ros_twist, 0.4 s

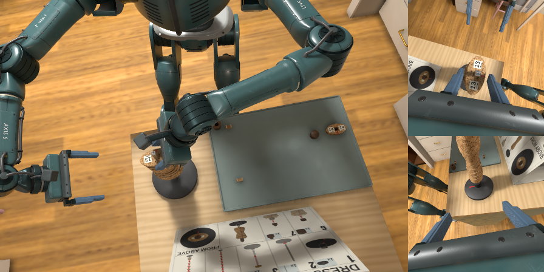R 564 -209 185, -21 67 -71, 96 30 0, 110. L 521 -21 262, 14 -53 -84, -97 -25 0, 51. Base. Camera 694 152 900, -33 -10 -94, -4 100 -9

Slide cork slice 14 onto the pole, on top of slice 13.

right_twist: {linear: {x: 0.000, y: 0.000, z: 0.000}, angular: {x: 0.00, y: 0.00, z: 0.00}}
right_gripper: {position: 0.110}
left_twist: {linear: {x: -0.068, y: 0.207, z: 0.017}, angular: {x: 0.00, y: -0.01, z: 0.75}}
left_gripper: {position: 0.051}
cmd_vel: {linear: {x: 0.000, y: 0.000}, angular: {z: 0.000}}
